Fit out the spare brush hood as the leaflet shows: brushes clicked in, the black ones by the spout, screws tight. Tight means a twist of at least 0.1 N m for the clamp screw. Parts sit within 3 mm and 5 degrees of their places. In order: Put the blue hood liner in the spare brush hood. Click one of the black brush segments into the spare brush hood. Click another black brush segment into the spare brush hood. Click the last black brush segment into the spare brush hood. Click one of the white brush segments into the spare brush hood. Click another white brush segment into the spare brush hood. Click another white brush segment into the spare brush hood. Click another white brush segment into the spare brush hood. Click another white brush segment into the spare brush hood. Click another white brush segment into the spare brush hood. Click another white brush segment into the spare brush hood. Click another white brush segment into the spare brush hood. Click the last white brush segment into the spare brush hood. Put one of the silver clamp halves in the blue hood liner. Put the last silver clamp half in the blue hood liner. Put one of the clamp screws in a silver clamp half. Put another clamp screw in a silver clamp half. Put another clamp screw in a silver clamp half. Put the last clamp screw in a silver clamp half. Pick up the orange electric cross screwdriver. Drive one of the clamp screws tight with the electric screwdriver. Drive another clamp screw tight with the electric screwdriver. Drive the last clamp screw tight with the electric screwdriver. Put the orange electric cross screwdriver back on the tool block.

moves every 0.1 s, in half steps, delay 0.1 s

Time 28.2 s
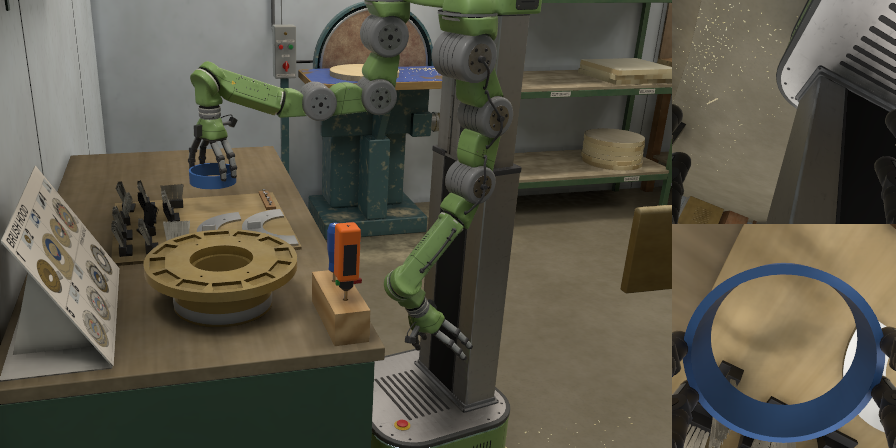C522 R419653734500600501575500434119t519432648i518568648m482567648r482433648e492608752 L579757670549585522430523567126t518574647i518426647m482426647r482574647e591644682

R460448419500504500500t500517503i500472504r500527504
R455458413500506500500i500473504m500473504
R458472416498506501500r500526504
R464482429t499516503m500474504
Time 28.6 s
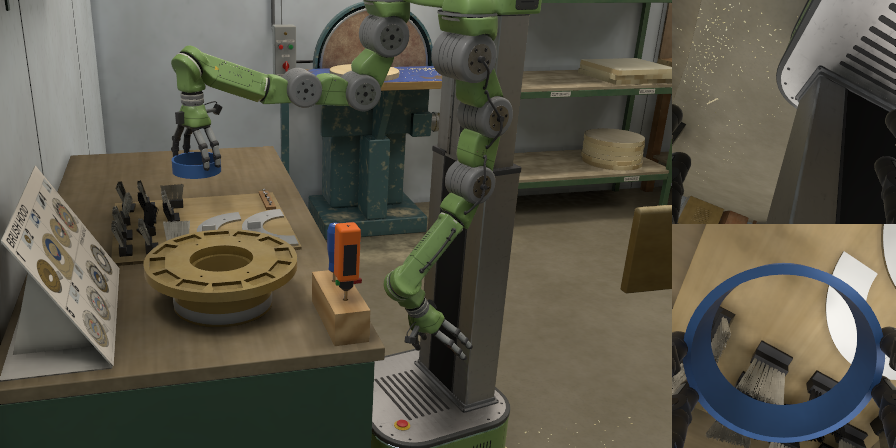C522 R410642717501600501573500431119t519432648i518568648m482567648r482433648e480597743 L579757670549585522430523567126t518574647i518426647m482426647r482574647e591644682

R474490448499502503500
R484496465499502503500
R492500482
hold
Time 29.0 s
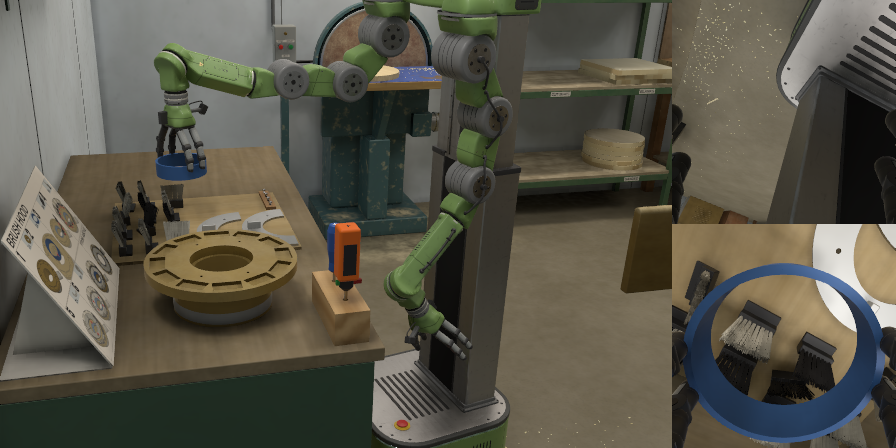C522 R404640705501600501571500430120t518432648i518568648m482567648r482433648e473591736 L579757670549585522430523567126t518574647i518426647m482426647r482574647e591644682

hold
hold
hold
hold
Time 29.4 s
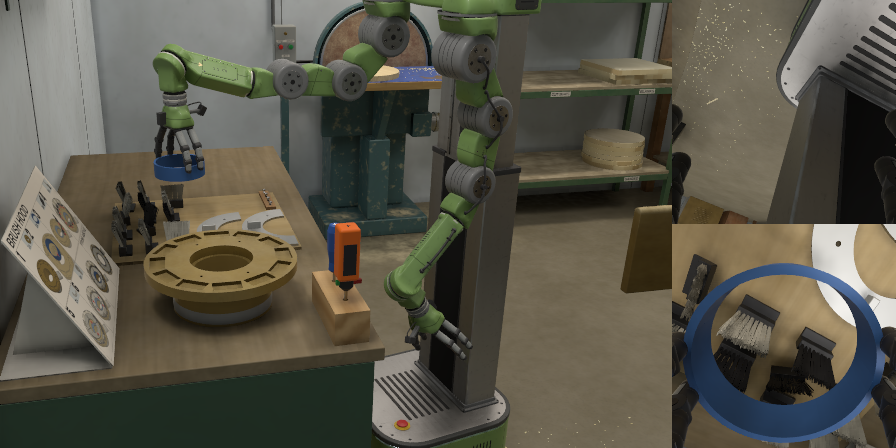C522 R403640704500600500571500430120t518432648i518568648m482567648r482433648e473591735 L579757670549585522430523567126t518574647i518426647m482426647r482574647e591644682

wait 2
B500500503
B502499511
B503498523
B505497536
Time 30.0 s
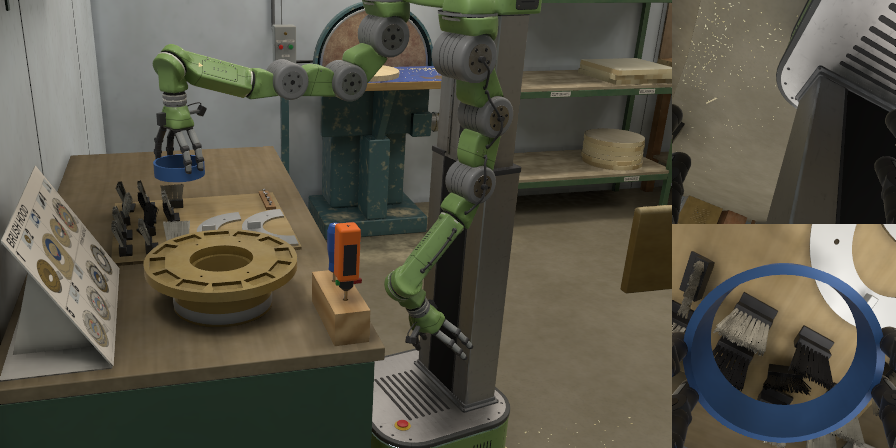C522 R404640702500600500572500431120t518432648i518568648m482567648r482433648e472592734 L580757670548585522429523566126t518574647i518426647m482426647r482574647e591644682

R500500500 B506497548
B508496558
B508496566
B509496572
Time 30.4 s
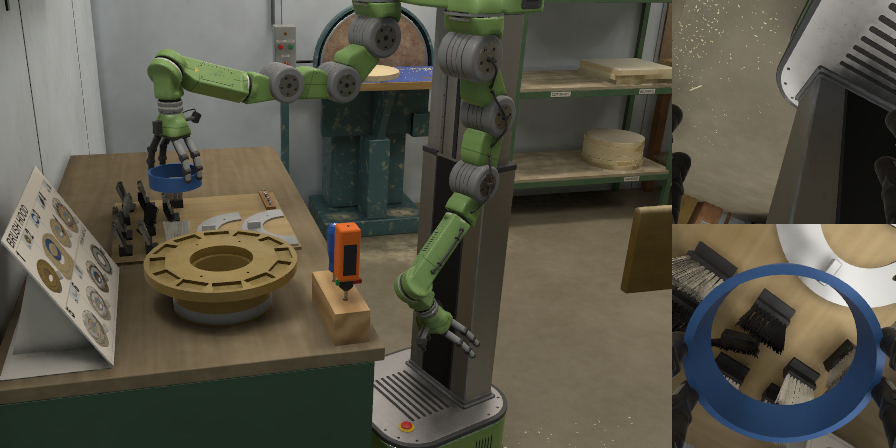C522 R405640680500600500581500441120t518432648i518568648m482567648r482433648e469591720 L584757671545585528421523556126t518574647i518426647m482426647r482574647e594644684

B510496576
B510495579
B510495579
B510495576
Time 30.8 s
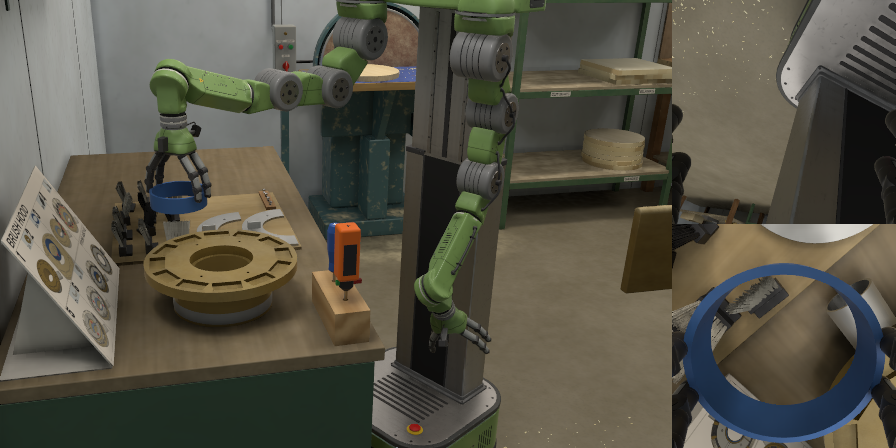C522 R416640642500600500592500460120t518432648i518568648m482567648r482433648e470591696 L592757674537585538410523537126t518574647i518426647m482426647r482574647e599644689

B510495571
B508496565
B507496557
B506497547
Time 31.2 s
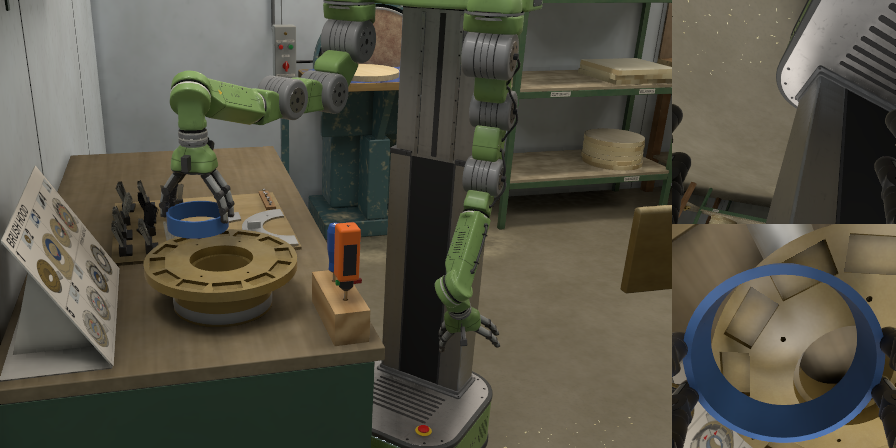C522 R433640610500600500598500480120t518432648i518568648m482567648r482433648e474591674 L599757678529585545404523517126t518574647i518426647m482426647r482574647e602644695

B505498537
B503499524
B501499511
hold
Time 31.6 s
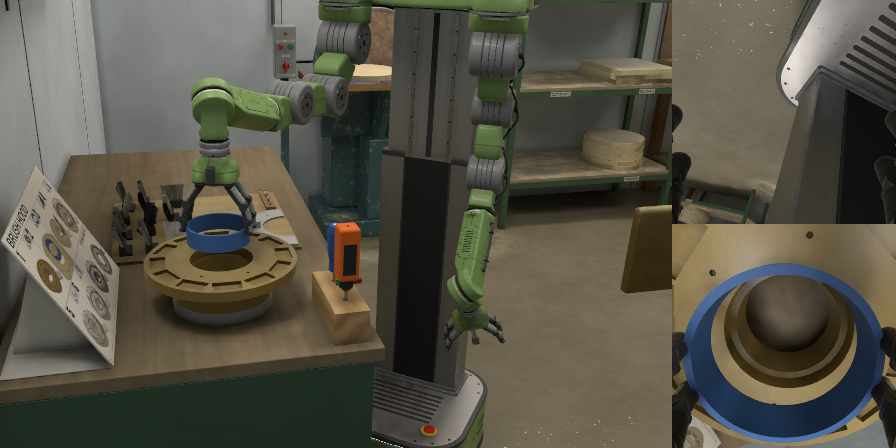C522 R446640594500600500600500492120t518432648i518568648m482567648r482433648e479591663 L602757681523585548403523506126t518574647i518426647m482426647r482574647e604644698

hold
hold
hold
hold
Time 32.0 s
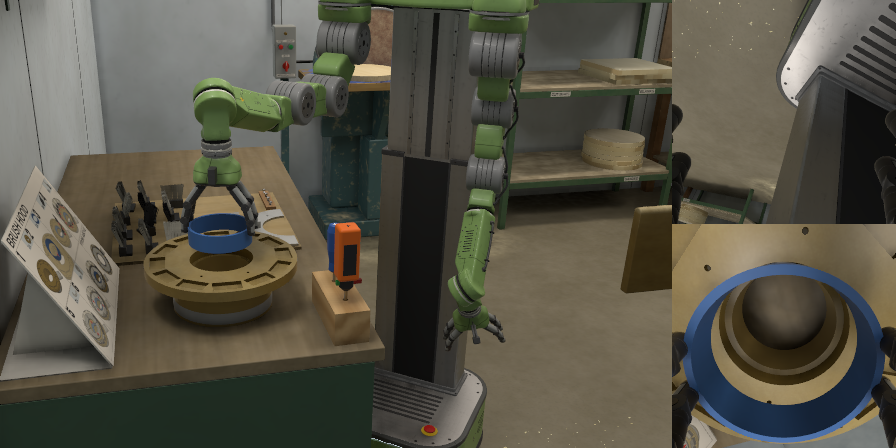C522 R446640594500600500600500492120t518432648i518568648m482567648r482433648e479591663 L602757682523585548403523506126t518574647i518426647m482426647r482574647e604644698

hold
hold
hold
R503498501
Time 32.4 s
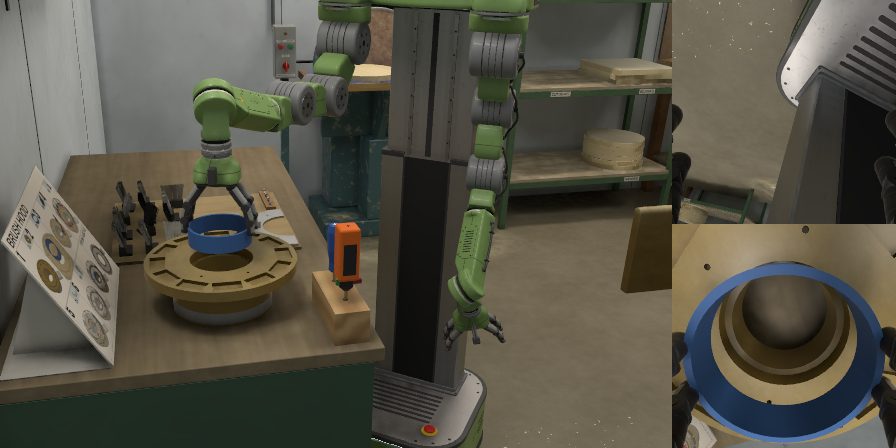C522 R446640594500600500600500492120t518432648i518568648m482567648r482433648e479591663 L602757681523585548403523506126t518574647i518426647m482426647r482574647e604644698

hold
hold
hold
hold
hold
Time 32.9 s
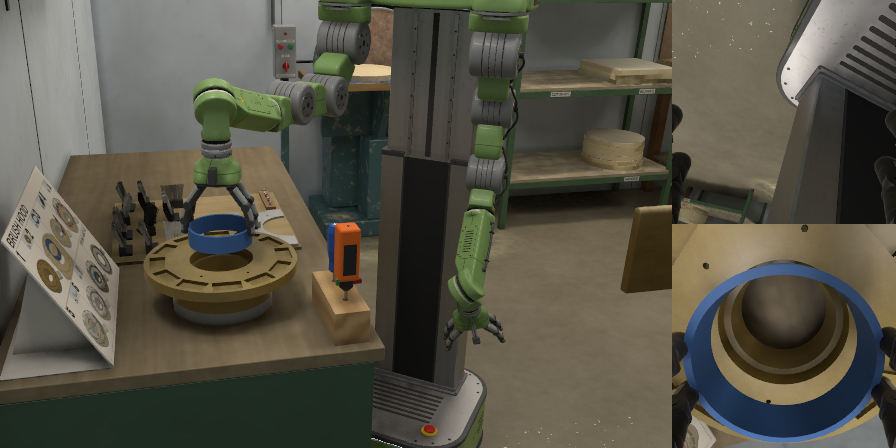C522 R446640594500600500600500492120t518432648i518568648m482567648r482433648e479591662 L602757681523585548403523506126t518574647i518426647m482426647r482574647e604644698

R503496503
hold
hold
hold
R500508504504500500500
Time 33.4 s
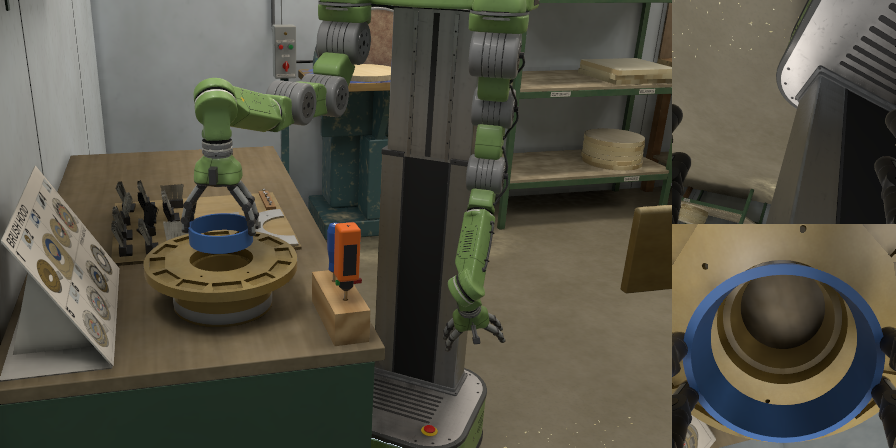C522 R446640594500600500600500492120t518432648i518568648m482567648r482433648e479591663 L602757681523585548403523506126t518574647i518426647m482426647r482574647e604644698

R500520504506500499500
R500530504506500499500
R502534504506500499500
R501530502504500500500
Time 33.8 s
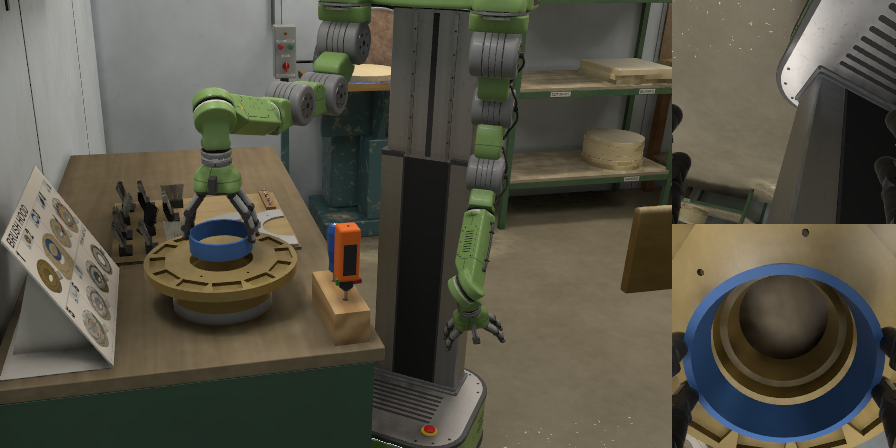C522 R446645595500600505600500492120t518432648i518568648m482567648r482433648e479591661 L602757681523585548403523506126t518574647i518426647m482426647r482574647e604644698

R501520502
R500514500
R501508497
R501504497498500501500
